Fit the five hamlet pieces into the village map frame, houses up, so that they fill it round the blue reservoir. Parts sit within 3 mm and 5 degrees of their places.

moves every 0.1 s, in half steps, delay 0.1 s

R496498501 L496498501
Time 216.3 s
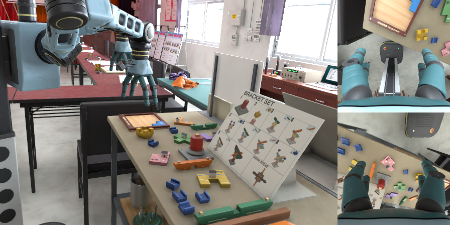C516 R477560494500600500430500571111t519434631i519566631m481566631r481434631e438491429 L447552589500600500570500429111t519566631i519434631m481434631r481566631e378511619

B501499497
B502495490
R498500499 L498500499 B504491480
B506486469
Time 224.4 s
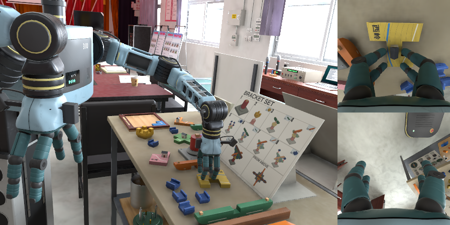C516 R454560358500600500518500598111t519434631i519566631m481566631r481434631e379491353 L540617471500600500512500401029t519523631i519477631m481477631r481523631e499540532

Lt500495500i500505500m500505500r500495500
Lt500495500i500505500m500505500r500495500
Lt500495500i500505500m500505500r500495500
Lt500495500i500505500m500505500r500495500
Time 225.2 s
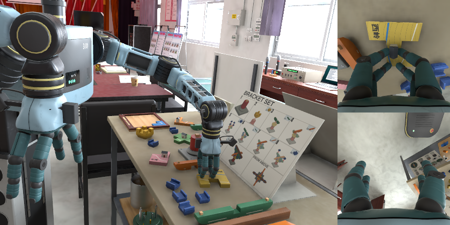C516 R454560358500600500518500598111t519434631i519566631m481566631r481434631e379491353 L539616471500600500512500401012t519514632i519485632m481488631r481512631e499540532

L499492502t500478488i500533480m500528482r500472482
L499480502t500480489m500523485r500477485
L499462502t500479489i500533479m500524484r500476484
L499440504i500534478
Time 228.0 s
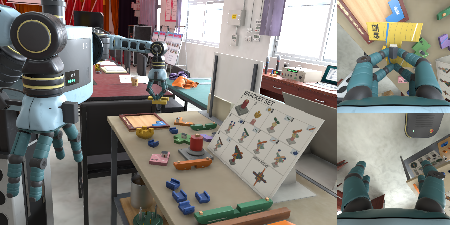C516 R454560358500600500518500598111t519434631i519566631m481566631r481434631e379491353 L486580582501600499600499494008t519511630i519487631m481495628r481505628e407519585

L400550638502448501500
L404556630502450501500e453506474
L413566618502454501500t500480490i500535477e469512483
L426574602502458501500e481518490
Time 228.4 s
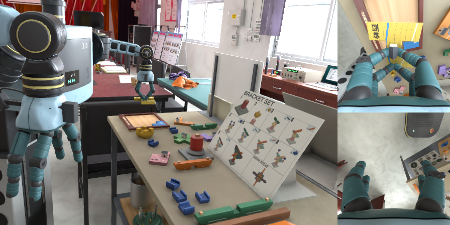C516 R454560358500600500518500598111t519434631i519566631m481566631r481434631e379491353 L470588602500600499598500521008t519511630i519487631m481495628r481505628e398520580

L443578580502466501500e496516499
L460576555502476500500e502520500
L477568532
L487556515502494500500
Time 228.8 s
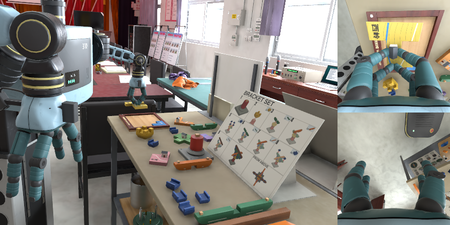C516 R454560358500600500518500598111t519434631i519566631m481566631r481434631e379491353 L461601615500600499592500538008t519511630i519487631m481495628r481505628e398523580

L496542507
L499528502
hold
hold
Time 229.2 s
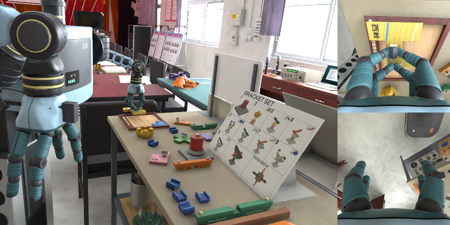C516 R454560358500600500518500598111t519434631i519566631m481566631r481434631e379491353 L461607616500600500592500539008t519511630i519487631m481495628r481505628e399524581

hold
L500500498
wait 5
L501500498
hold
hold
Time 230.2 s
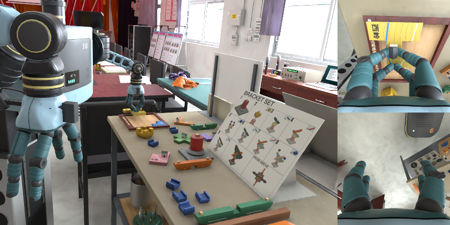C516 R454560358500600500518500598111t519434631i519566631m481566631r481434631e379491353 L461607616500600500592500539008t519511630i519487631m481495628r481505628e399524581

L500498498
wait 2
L506500501501500504500
L511504502499500506500
L515506503500500508500
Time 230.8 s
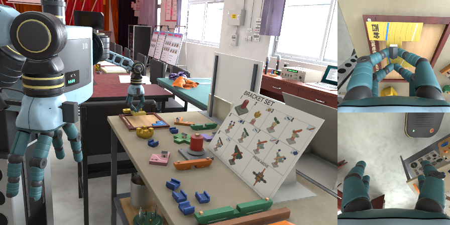C516 R454560358500600500518500598111t519434631i519566631m481566631r481434631e379491353 L461607616499600500592501539008t519511630i519487631m481495628r481505628e400524581

L517508502500500508500
L511508502
L506508501
L502506500
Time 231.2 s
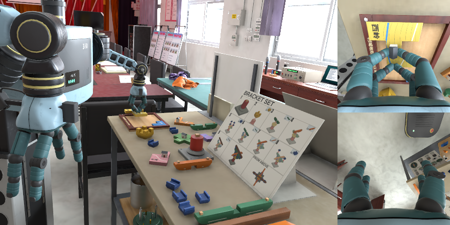C516 R454560358500600500518500598111t519434631i519566631m481566631r481434631e379491353 L463608616495600500592504539008t519511630i519487631m481495628r481505628e404524583

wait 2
L500500500
hold
Lt500481490i500535475m500524483
hold
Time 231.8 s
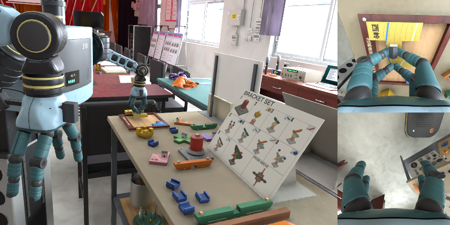C516 R454560358500600500518500598111t519434631i519566631m481566631r481434631e379491353 L463609616495600500592504539008t519511630i519487631m481495628r481505628e404524583

hold
L500500498
L500502500498502500500i500534477r500476483
L500506500
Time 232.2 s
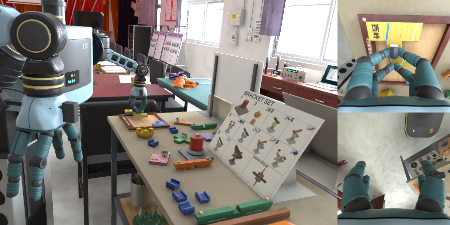C516 R454560358500600500518500598111t519434631i519566631m481566631r481434631e379491353 L463609616495600500592504539008t519512630i519488630m481495628r481505628e404524583

L500510500
L500512498
L500512498e498510499
L500512498
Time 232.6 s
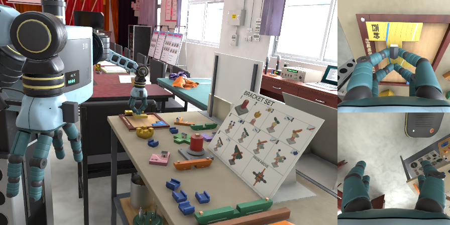C516 R454560358500600500518500598111t519434631i519566631m481566631r481434631e379491353 L464611616495600499592505538008t519512630i519488630m481495628r481505628e405525584

L500512500
L498514500
L500514500
L500512498
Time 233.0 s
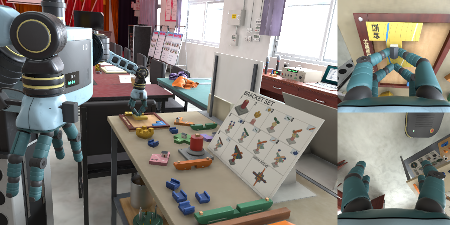C516 R454560358500600500518500598111t519434631i519566631m481566631r481434631e379492353 L463613616495600499592505538008t519512630i519488630m481495628r481505628e405526584

L500510498
hold
hold
hold
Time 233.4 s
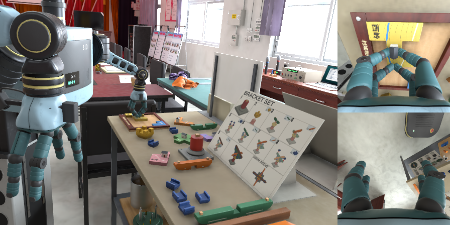C516 R454560358500600500518500598111t519434631i519566631m481566631r481434631e379492353 L463615616495600499592505538008t519512630i519488630m481495628r481505628e406526584

Lt500484493i500527484m500519488r500481488
Lt500495498i500510496m500507497r500493497
Lt500501500i500499500m500499500r500501500
Lt500503500i500497500m500497500r500503500
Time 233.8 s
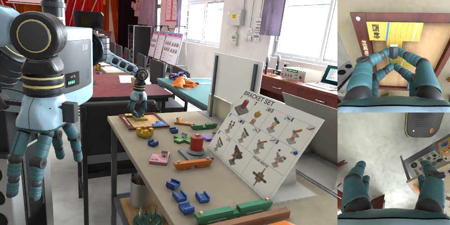C516 R454560358500600500518500598111t519434631i519566631m481566631r481434631e379492353 L463615616495600499592505538010t519513630i519486631m481494628r481506628e406526584

Lt500505500i500496500m500495500r500505500
L500500500t500507500i500494499m500491501r500509501
Lt500505500i500495500m500490502r500510502
Li500497500m500491502r500509502
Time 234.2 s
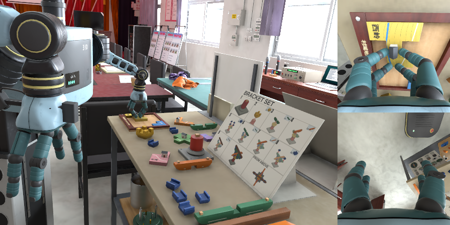C516 R454560358500600500518500598111t519434631i519566631m481566631r481434631e379492353 L463615616495600499592505538023t519520630i519480630m481485629r481515629e406526584

L500498500t500500501i500499501m500494502r500506502
L500488500
L500474500m500498501r500504502
L504452499r500502501
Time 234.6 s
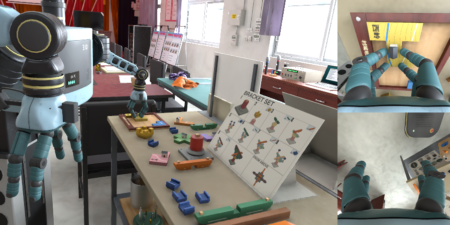C516 R454560358500600500518500598111t519434631i519566631m481566631r481434631e379492353 L463613616495600499592505538024t519520631i519480631m481481631r481519631e406526584

L512434497500502498500
L537418493500512498500e500486500
L566412490500524498500e521488509
L598416487500534498500e548496519
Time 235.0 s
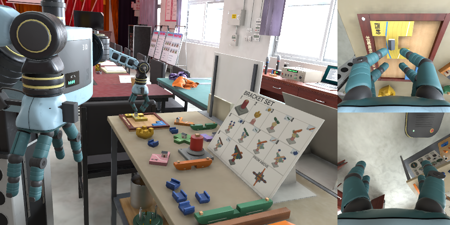C516 R454560358500600500518500598111t519434631i519566631m481566631r481434631e379491353 L468602616496600499594504534023t519520631i519480631m481481631r481520631e405523584

L619428483500540498500e579498528
L637444481499542496500e593500529
L646460481499544496500e611502526
L646480481501544496500
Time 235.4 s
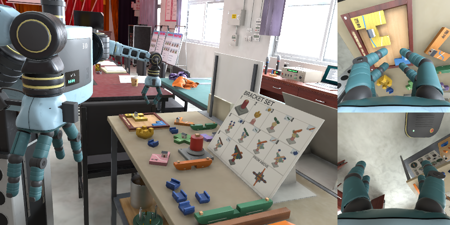C516 R454560358500600500518500598111t519434631i519566631m481566631r481434631e379491353 L487593614497600499599503513023t519520631i519480631m481481631r481520631e418523588

L644498482501544496500
L634522484501542496500
L618540486501538496500
L590552490501528496500
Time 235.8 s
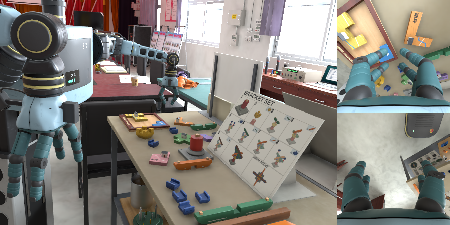C516 R454560358500600500518500598111t519434631i519566631m481566631r481434631e379491353 L511595611498600499599501488023t519520631i519480631m481481631r481520631e438523590

L562558493501518496500
L534554496
L516544498
L504532499
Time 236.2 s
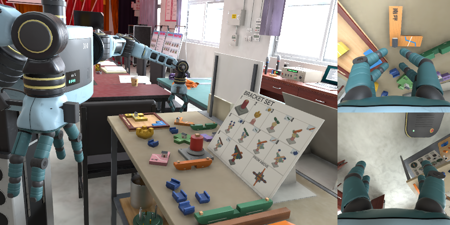C516 R454560358500600500518500598111t519434631i519566631m481566631r481434631e379491353 L517603610499600499598500482023t519520631i519480631m481481631r481520631e448524588

L500520500
hold
hold
hold
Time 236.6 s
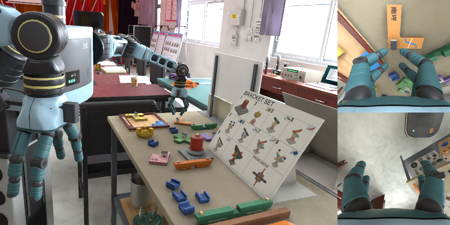C516 R454560358500600500518500598111t519434631i519566631m481566631r481434631e379491353 L517606610500600500598500482023t519520631i519480631m481481631r481520631e449524588

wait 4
L496498499
hold
hold
hold
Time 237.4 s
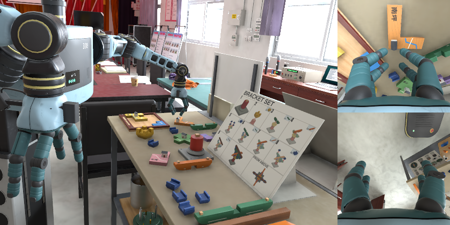C516 R454560358500600500518500598111t519434631i519566631m481566631r481434631e379491353 L517606610500600500598500482023t519520631i519480631m481481631r481520631e449524588

hold
L498512500t500503500i500497500m500496500r500503500
L500526500
L498542499t500503500m500497500
L500548498
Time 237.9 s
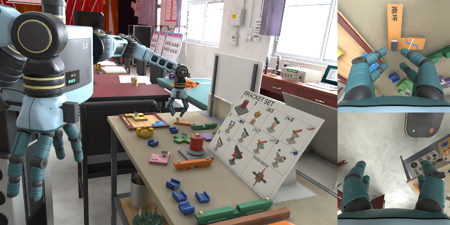C516 R454560358500600500518500598111t519434631i519566631m481566631r481434631e379491353 L517609611500600500598500482028t519522631i519478631m481477631r481522631e450524588

L498544499
L498536500
L498524500
L498516499
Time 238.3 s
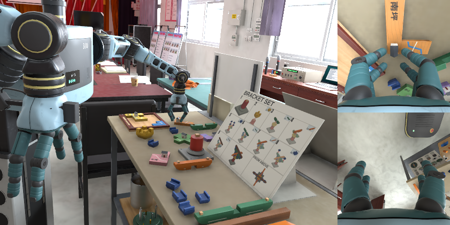C516 R454560358500600500518500598111t519434631i519566631m481566631r481434631e379491353 L517615610500600499598500482029t519523631i519477631m481477631r481523631e453525587

hold
hold
hold
hold
Lt500494500i500506500m500505500r500494500
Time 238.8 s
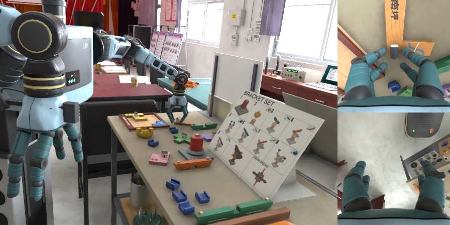C516 R454560358500600500518500598111t519434631i519566631m481566631r481434631e379491353 L517616610500600500598500482029t519523631i519477631m481477631r481523631e453525587

L498498500
Lt500494500m500505500r500494500
Lt500494500i500506500m500505500r500494500
Lt500494500i500506500m500505500r500494500
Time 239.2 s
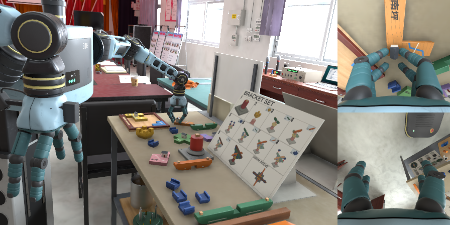C516 R454560358500600500518500598111t519434631i519566631m481566631r481434631e379491353 L517616610500600500598500482015t519515631i519484631m481483631r481516631e453525587

Lt500494500m500505500r500494500
Lt500499500m500505500r500495500
Li500501499m500505500
Lt500490496i500514494m500511495r500488495
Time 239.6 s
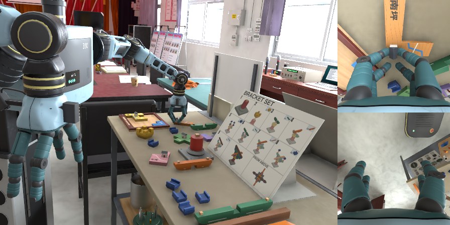C516 R454560358500600500518500598111t519434631i519566631m481566631r481434631e379491353 L517616610500600500598500482012t519514632i519485632m481488631r481511631e453525587

Lt500482492i500525488m500521489r500478488
L500492498t500479489i500530484m500524485r500475484
L498480499t500482491i500528485m500519489r500481488
L498460499i500527486m500517490r500482489
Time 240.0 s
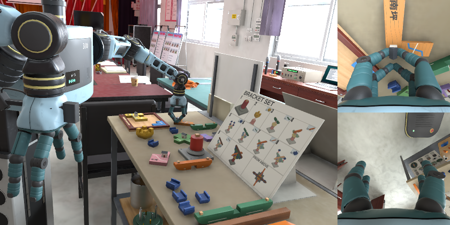C516 R454560358500600500518500598111t519434631i519566631m481566631r481434631e379491353 L517616610500600500598500482008t519511631i519486631m481494628r481504628e453525587

L494438499t500483492
L476420495500496500500
L450408488500486500500e413492515
L413414480500474500500e378494515
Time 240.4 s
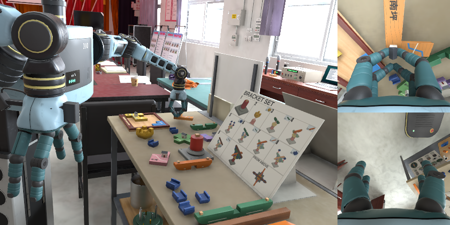C516 R454560358500600500518500598111t519434631i519566631m481566631r481434631e379491353 L513603610500600500599500486008t519511631i519486631m481494628r481504628e446523589

L380434472500464500500e358500508
L358460466499456502500e347496496
L347478465499454502500e345494482
L343490464499454502500e348492469
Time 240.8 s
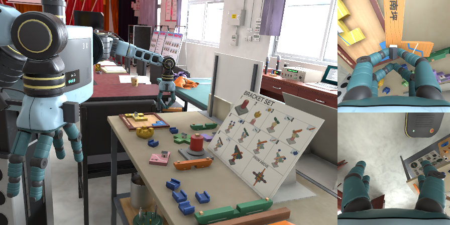C516 R454560358500600500518500598111t519434631i519566631m481566631r481434631e379491353 L495597606501600501600499505008t519511631i519486631m481494628r481504628e423523589

L343494464499454502500e351488456
L347502465499456502500e361486445
L358514466499458502500e381486442
L384532473496466501500e407484448
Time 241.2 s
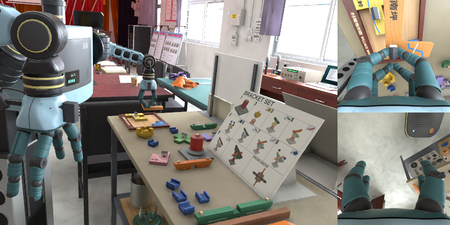C516 R454560358500600500518500598111t519434631i519566631m481566631r481434631e379491353 L470597600501600501595499530008t519511631i519486631m481494628r481504628e401521582

L419548481496476501500e449478469
L452556487e485478489
L476552494e512476505
L489542498e514480509
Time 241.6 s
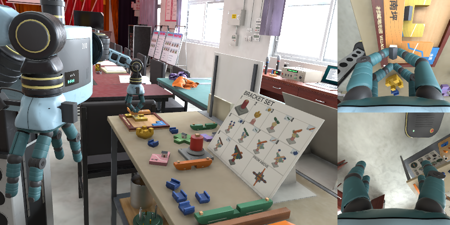C516 R453560358500600500518500598111t519434631i519566631m481566631r481434631e379491353 L462604598500600500593500538008t519511631i519486631m481494628r481504628e395518578

L496528499e521482511
L498516500e516486508
hold
hold
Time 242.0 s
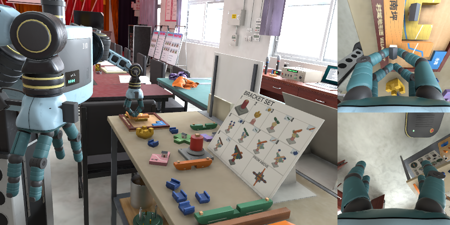C516 R454560358500600500518500598111t519434631i519566631m481566631r481434631e379491353 L461608598500600499593500538008t519511631i519486631m481494628r481504628e397516579

hold
hold
hold
hold
L502500500
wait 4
L501502498502500501500
L503504497503500503500
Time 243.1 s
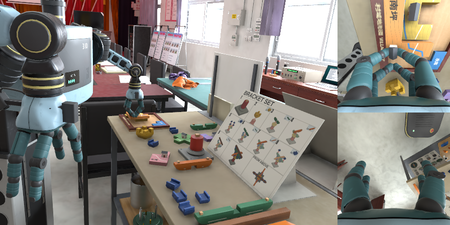C516 R454560358500600500518500598111t519434631i519566631m481566631r481434631e379491353 L461608598500600500593500538008t519511631i519486631m481494628r481504628e398515580

L503506497
L506506499501498506500
L504508499
L502510500
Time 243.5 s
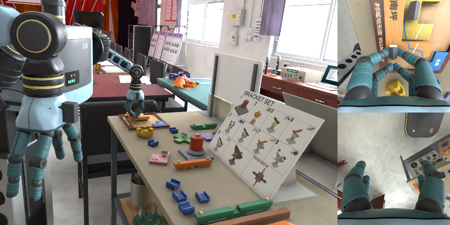C516 R454560358500600500518500598111t519434631i519566631m481566631r481434631e379491353 L462610598497600501592502539008t519511631i519486631m481494628r481504628e400515581

L500512500
L500514500
L500514500
L500514498
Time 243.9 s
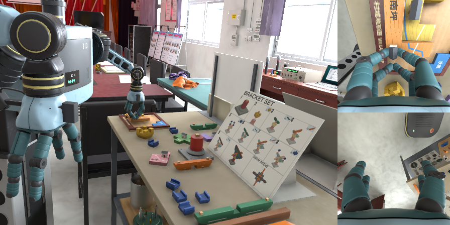C516 R454560358500600500518500598111t519434631i519566631m481566631r481434631e379491353 L462612598497600500592503539008t519511631i519486631m481494628r481504628e401516582

L500514498
L500512498
L500510500
L500508500
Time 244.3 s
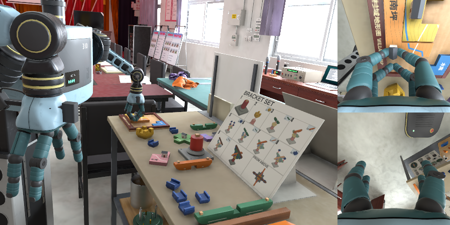C516 R454560358500600500518500598111t519434631i519566631m481566631r481434631e379491353 L462614598497600500592503539008t519511631i519486631m481494628r481504628e402516582

hold
L500502500
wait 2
Lt500492497i500515494m500509496r500491495
Lt501500500i500501500m500501500r500501500
Lt500502500i500498500m500498500r500502500
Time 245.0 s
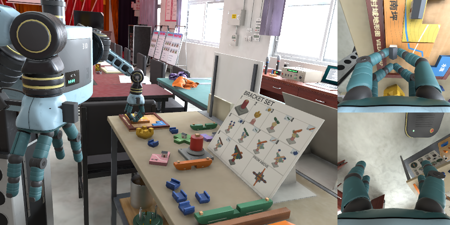C516 R454560358500600500518500598111t519434631i519566631m481566631r481434631e379491353 L462614598497600501592503539011t519512631i519485632m481493629r481506629e403517582

Lt500504500i500496500m500496500r500504500
Lt500510500i500490500m500489501r500512501
Lt500511499i500489499m500488501r500514501
Lt500507500i500494500m500489502r500513502
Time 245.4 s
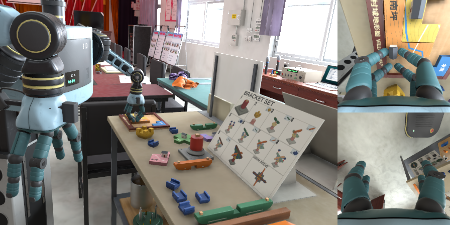C516 R454560358500600500518500598111t519434631i519566631m481566631r481434631e379491353 L462614598497600501592503539030t519522631i519476631m481483630r481517630e402517582

Li500499499m500492501
Lm500495501r500504501
hold
L500494500i500501500r500502500
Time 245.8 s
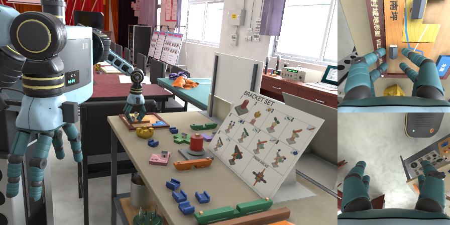C516 R454560358500600500518500598111t519434631i519566631m481566631r481434631e379491353 L462614598497600501592503539030t519523631i519476631m481478631r481522631e402517582

L500482500
L500464498r500501500e481492490
L501444498e474490486
L513426487
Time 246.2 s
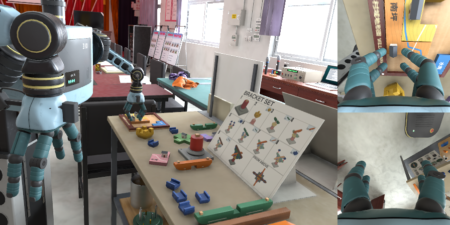C516 R454560358500600500518500598111t519434631i519566631m481566631r481434631e379491353 L462610598497600501592502539030t519523631i519477631m481477631r481523631e400516581

L532412472
L558414451
L580432431e542500521
L599456414e566512533
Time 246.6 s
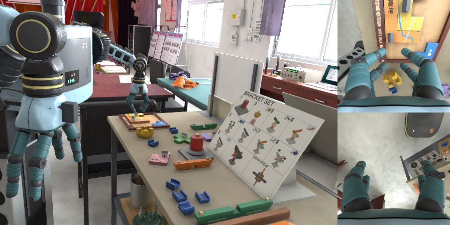C516 R453560358500600500518500598111t519434631i519566631m481566631r481434631e379491353 L471596590497600501592502539030t519523631i519477631m481477631r481523631e401513581

L607476406e586520539
L607488400500504500500e602524539
L604496395500506498500
L598492388500512498500
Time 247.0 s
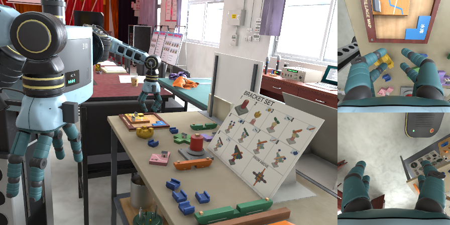C516 R454560358500600500518500598111t519434631i519566631m481566631r481434631e379491353 L486594577497600501593503538030t519523631i519477631m481477631r481523631e415517587

L588486380498518499500
L579476376498522499500
L568468372498524499500
L561460370499526496500
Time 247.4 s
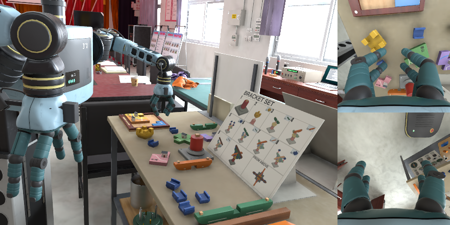C516 R454560358500600500518500598111t519434631i519566631m481566631r481434631e379491353 L500591556497600501596502527030t519523631i519477631m481477631r481523631e433519590

L555456369499526496500
L548456367499526496500
L543460364498526499500
L532472361498526499500
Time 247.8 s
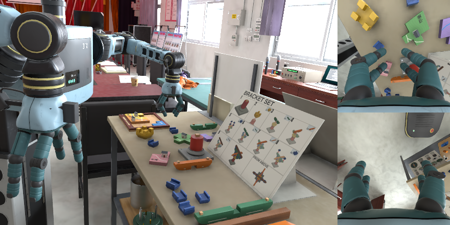C516 R454560358500600500518500598111t519434631i519566631m481566631r481434631e379491353 L508585536499600501599501513030t519523631i519477631m481477631r481523631e451522588

L515490358498526499500
L494516364498526499500e603514450
L475540370498526499500
L462558384498524499500
